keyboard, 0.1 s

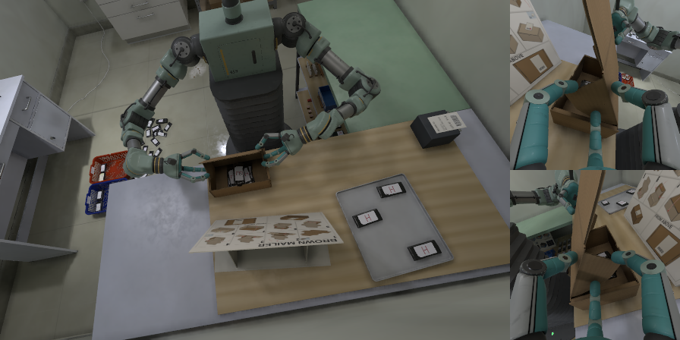R -289 784 390, 93 36 6, -21 67 -71, 57, tips 0 -37 146, 32 18 147, -32 18 147. L -69 784 427, -91 35 -23, -42 -68 61, 57, tips 0 36 147, 33 -18 147, -32 -18 147. Base. Camera 1785, -12 90 42, 99 13 0

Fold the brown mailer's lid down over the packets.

R> f4 s3 i3 x4 thumb 0 1 0 index -3 -2 0 middle 4 -2 -1 L> f4 s3 i3 x1
